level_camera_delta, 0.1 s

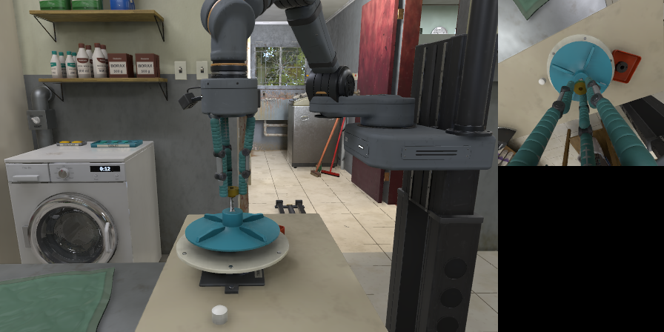R -34 182 626, 0 100 1, -34 0 94, 27. Camera 350, 0 22 98, 100 1 0

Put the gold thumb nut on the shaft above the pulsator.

R500505500500500500473
